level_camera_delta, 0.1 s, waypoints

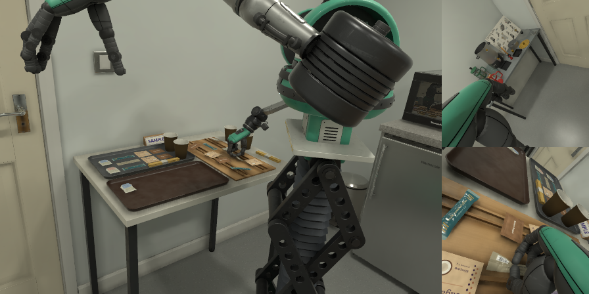R 105 563 1362, 0 100 -1, -95 0 -32, 0, tips 17 37 108, 19 52 108, 6 45 63, -10 43 56, -22 42 51. L -212 76 512, -1 100 0, 99 1 15, 96, tips 15 12 123, 21 -106 124, 4 -106 125, -13 -107 122, -28 -104 102. Base. Camera 576, 2 35 93, 100 -7 0

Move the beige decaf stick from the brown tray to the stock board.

R504500504500501500500t501507496i501494497m500500501r500500500l500500500 L500501500499501500500 B500500500
